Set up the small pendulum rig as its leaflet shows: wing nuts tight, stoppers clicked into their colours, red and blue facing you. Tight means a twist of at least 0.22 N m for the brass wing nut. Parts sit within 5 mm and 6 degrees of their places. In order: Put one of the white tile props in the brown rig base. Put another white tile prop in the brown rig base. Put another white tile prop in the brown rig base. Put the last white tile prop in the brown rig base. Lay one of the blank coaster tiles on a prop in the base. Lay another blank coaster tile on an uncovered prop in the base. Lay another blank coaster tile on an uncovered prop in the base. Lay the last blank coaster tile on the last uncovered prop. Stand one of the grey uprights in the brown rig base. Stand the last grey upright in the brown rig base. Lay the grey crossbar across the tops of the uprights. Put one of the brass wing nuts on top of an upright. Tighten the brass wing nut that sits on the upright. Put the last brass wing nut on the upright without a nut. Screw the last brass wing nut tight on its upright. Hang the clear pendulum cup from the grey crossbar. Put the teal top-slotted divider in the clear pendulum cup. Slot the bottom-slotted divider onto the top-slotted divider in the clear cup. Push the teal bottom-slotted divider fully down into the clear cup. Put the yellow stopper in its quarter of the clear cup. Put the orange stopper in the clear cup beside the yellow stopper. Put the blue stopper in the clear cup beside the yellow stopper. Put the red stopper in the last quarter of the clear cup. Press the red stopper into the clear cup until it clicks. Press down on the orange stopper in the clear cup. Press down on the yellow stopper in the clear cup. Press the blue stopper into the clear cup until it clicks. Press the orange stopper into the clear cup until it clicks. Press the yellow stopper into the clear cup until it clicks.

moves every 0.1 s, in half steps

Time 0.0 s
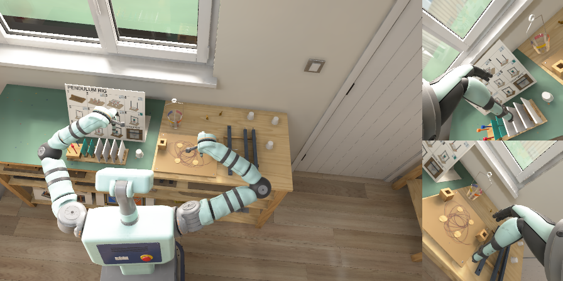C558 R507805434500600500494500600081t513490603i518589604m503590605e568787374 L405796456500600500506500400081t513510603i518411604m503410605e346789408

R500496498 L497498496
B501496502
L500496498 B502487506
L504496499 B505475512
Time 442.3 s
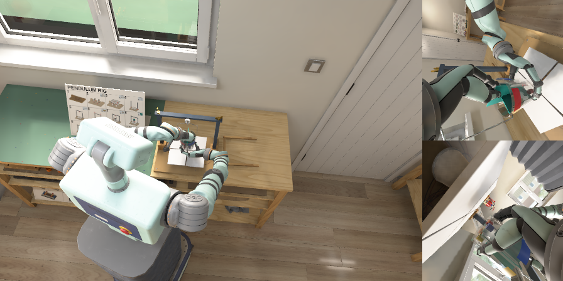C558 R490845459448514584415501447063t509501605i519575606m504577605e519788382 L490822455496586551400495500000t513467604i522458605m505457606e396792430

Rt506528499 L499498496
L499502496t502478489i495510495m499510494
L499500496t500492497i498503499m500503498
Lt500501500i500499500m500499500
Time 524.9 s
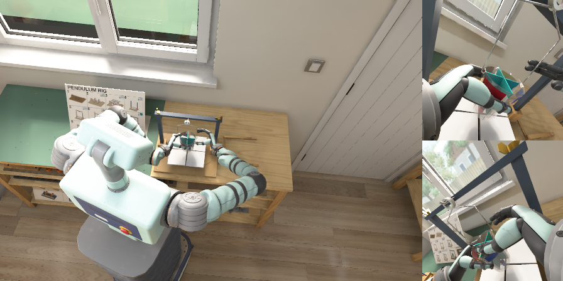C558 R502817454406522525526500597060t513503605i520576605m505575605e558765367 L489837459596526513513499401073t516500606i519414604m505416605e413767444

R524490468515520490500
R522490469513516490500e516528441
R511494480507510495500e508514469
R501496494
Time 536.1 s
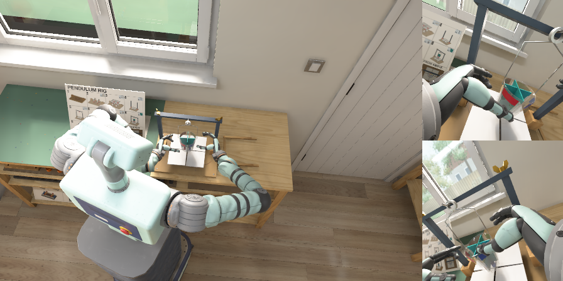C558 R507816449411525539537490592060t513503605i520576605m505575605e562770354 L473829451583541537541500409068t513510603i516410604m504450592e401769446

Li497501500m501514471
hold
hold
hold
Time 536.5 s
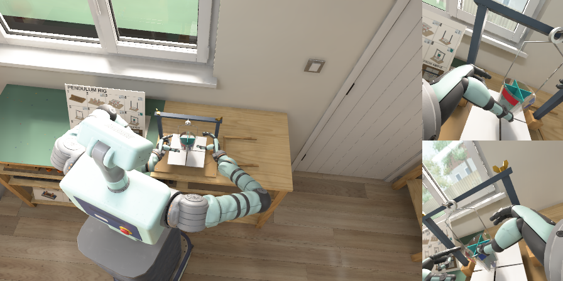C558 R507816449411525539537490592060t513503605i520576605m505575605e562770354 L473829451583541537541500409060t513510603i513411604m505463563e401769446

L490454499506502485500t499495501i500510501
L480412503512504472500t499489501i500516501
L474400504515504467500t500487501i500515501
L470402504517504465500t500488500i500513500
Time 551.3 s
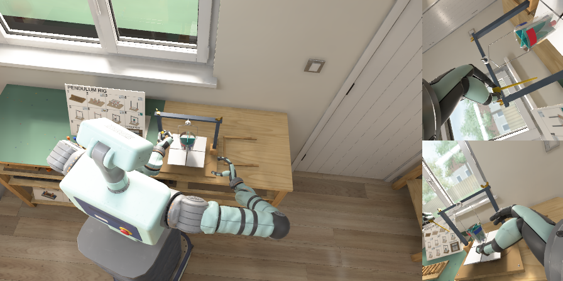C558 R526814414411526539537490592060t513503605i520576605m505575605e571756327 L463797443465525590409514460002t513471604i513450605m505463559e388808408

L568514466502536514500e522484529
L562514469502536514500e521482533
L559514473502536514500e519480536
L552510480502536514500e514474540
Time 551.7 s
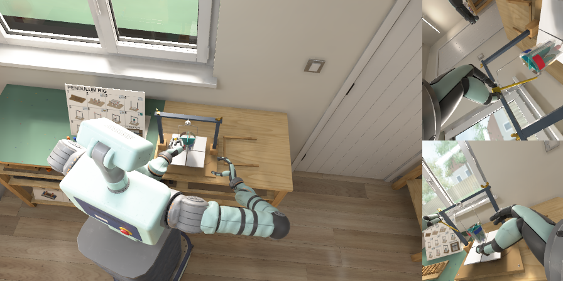C558 R525814414411526539537490592060t513503605i520576605m505575605e571756327 L478799438487520597401504486002t513471604i513450605m505463559e393804415

L546506485502536514500e511468545
L539504492502536514500e506464552
L534502497500536514500e502458554
L531500502500536514500e500452557
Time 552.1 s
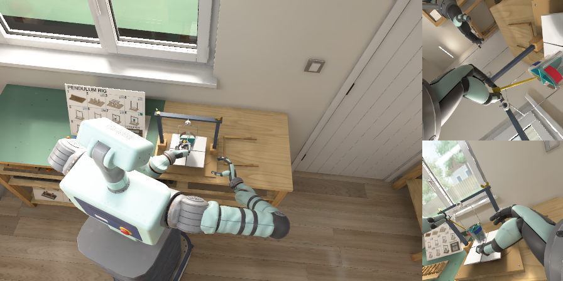C558 R525814414411526539537490592060t513503605i520576605m505575605e571756327 L488800436511518598401493512002t513471604i513450605m505463559e394796426

L525498506500532514500e498450555
L513498504499520508500
hold
L500496498500502500500
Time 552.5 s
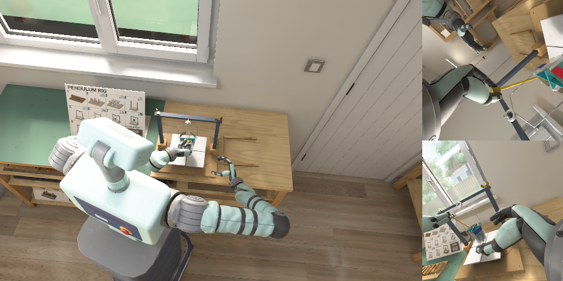C558 R525814414411526539537490592060t513503605i520576605m505575605e571756327 L491800437521519596404488524002t513471604i513450605m505463559e394790433

hold
hold
hold
L496498501
hold
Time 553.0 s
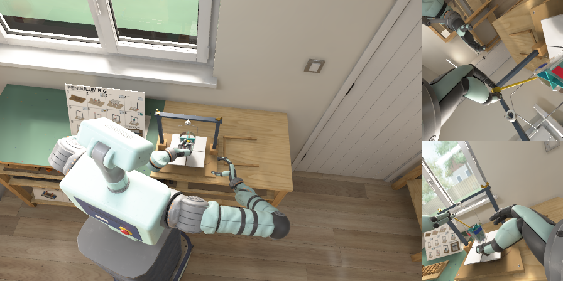C558 R526814414411526539537490592060t513503605i520576605m505575605e571756327 L491800437522519596404488524002t513471604i513450605m505463559e394789433

L496498501
R498498500
hold
hold
L494502517501498494500
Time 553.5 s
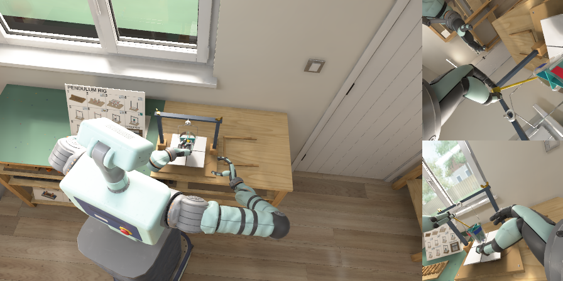C558 R526814414411526538537490592060t513503605i520576605m505575605e571756327 L491801438522518596404489524002t513471604i513450605m505463559e394789433

L491506536503494490500
L492504542499500490500
L494500541491508493500
L496502543483512496500
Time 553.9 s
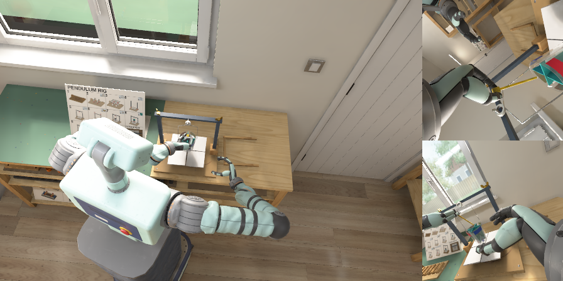C558 R526814414411526539537490592060t513503605i520576605m505575605e571756327 L490802447524521595403496526002t513471604i513450605m505463559e389786436

L496508541479512497500t501498499
L495514537478510499500e480458527
L497518535476508502500
L500522530476502502500
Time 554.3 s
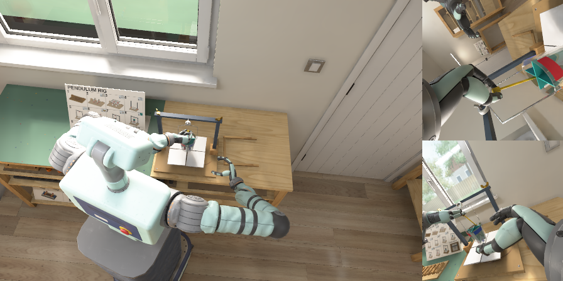C558 R526814414411526539537490592060t513503605i520576605m505575605e571756327 L490807455530537588405501532002t513471604i513450605m505463559e385778442

L506526525478498501500
L509530521479496507500
L511530519479496511500
L508526515481496511500
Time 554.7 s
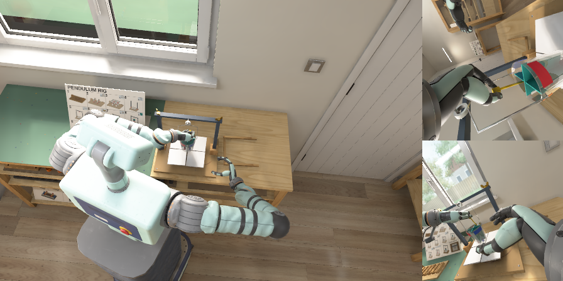C558 R526814414411526539537490592060t513503605i520576605m505575605e571756327 L493814460525552582404501529002t513471604i513450605m505463559e388776443

L504524512481498509500
L499522510481498505500
L495518509482498501500
L495508505490498499500
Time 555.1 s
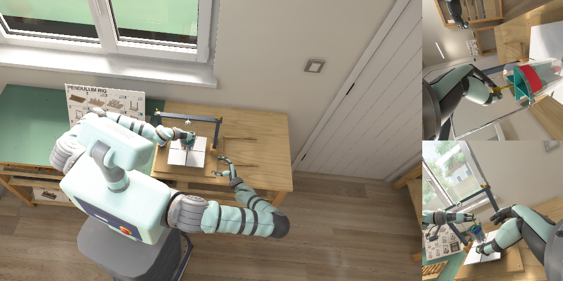C558 R526814414411526539537490592060t513503605i520576605m505575605e571756327 L493820462523563575404502527002t513471604i513450605m505463559e390774445

hold
hold
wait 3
L498500500498500500500
L498502500496500503500
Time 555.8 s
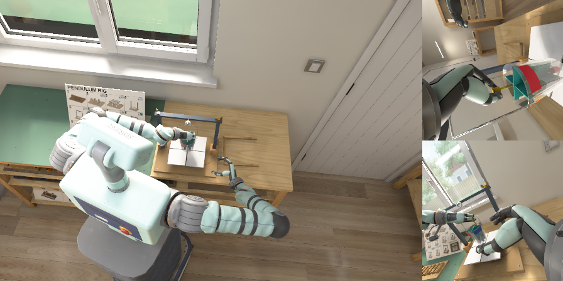C558 R526814414411526539537490592060t513503605i520576605m505575605e571756327 L493820462522563574404502527002t513471604i513450605m505463559e390773445

L498504500
L498504500
L498506498
L498506498
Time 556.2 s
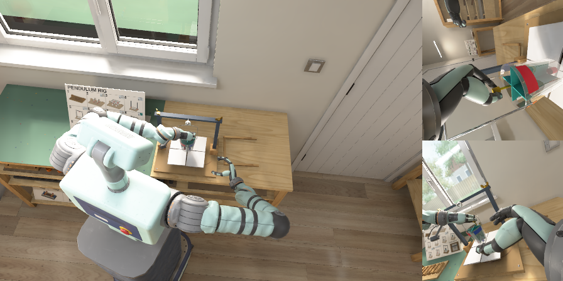C558 R526814414411526539537490592060t513503605i520576605m505575605e571756327 L493822463521564573404501527002t513471604i513450605m505463559e391773445

hold
hold
hold
hold
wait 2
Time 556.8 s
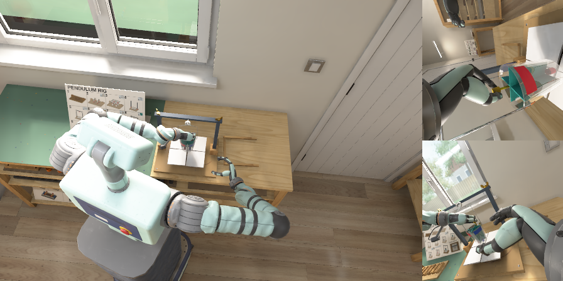C558 R526814414411526539537490592060t513503605i520576605m505575605e571756327 L493822463521564573404501527002t513471604i513450605m505463559e391774444

hold
L498496498
hold
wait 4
Lt499498500
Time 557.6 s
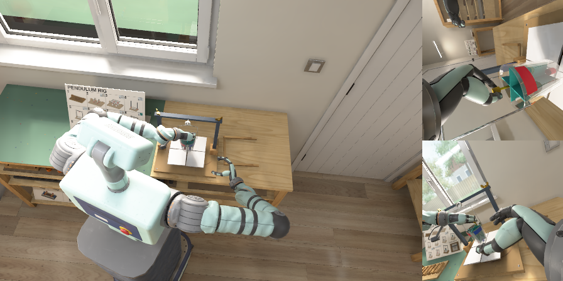C558 R526814414411526539537490592060t513503605i520576605m505575605e571756327 L493822462521564573404501527002t513471604i513450605m505463559e391774444

hold
hold
L496502501
L496506501
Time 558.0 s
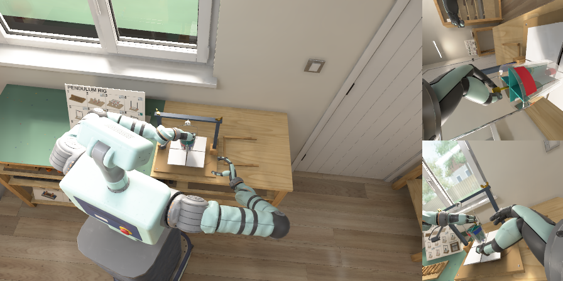C558 R526814414411526539537490592060t513503605i520576605m505575605e571756327 L493823463521564573404501527002t513471604i513450605m505463559e391774444

L496504501
hold
Lt500499500i500501500
Lt500501500i500499500
Lt500502500i500498500
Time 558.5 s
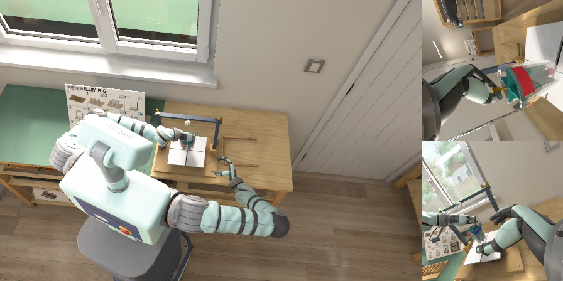C558 R526814414411526539537490592060t513503605i520576605m505575605e571756327 L493823463521564573404501527003t512472605i513449605m505463559e391774444

Lt500502500i500498500
Lt500503500i500497500
Lt500503500m500500501
Lm500500502
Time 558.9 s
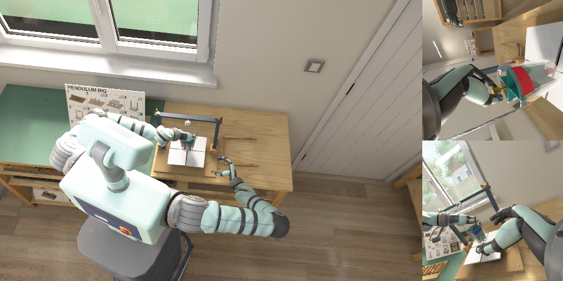C558 R526814414411526539537490592060t513503605i520576605m505575605e571756327 L493823463521564573404501527007t512475605i513447605m505463559e391774444

hold
Lm500500502
hold
hold
L496488486500496500500
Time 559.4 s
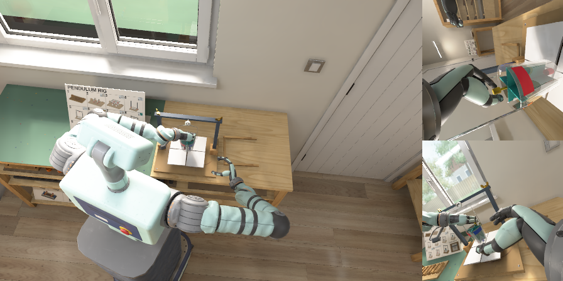C558 R526814414411526539537490592060t513503605i520576605m505575605e571756327 L493823463521564573404501527008t512476604i513446605m505464562e391774444

L492480475500492500500
L489476477501494496500
L485474480
L488470473500500500500e493490507
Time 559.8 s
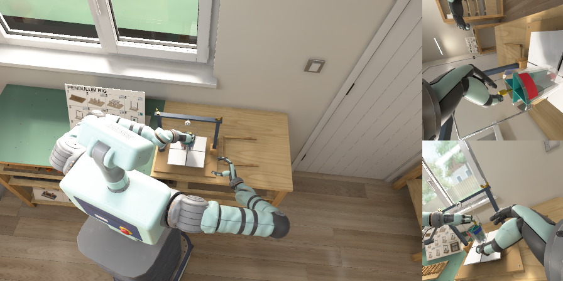C558 R526814414411526538537490592060t513503605i520576605m505575605e571756327 L491819458520564574403503523009t512476605i513446605m505464562e389776443

L491468465499502504500t500503500i499497500
L489472465501492504500
L484476472502480500500i500497500
L473482480500470500500
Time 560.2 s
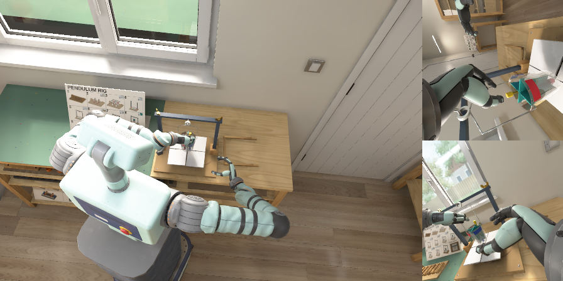C558 R526814414411526538537490592060t513503605i520576605m505575605e571756327 L489813451514564575401501517012t512478605i513443605m505463562e389777443

R496496499 L463486485500464500500
L452490491502462500500
L445492494502462500500
L435496497502462500500e483542464
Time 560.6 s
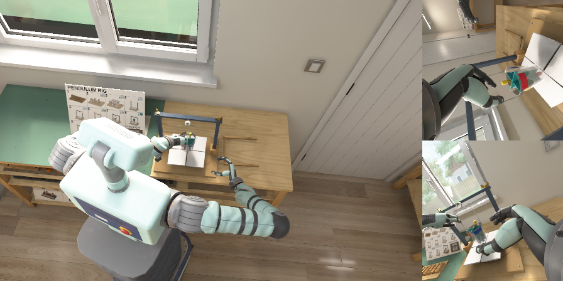C558 R525814414411526538537490592060t513503605i520576605m505575605e571756327 L478811449493564576401501490013t512479605i513442605m505463562e388787435

L427500501502462502500e476538463
L418504506502462502500e468538458
L410506509502462500500e459536455
L405508512502462500500e453532456
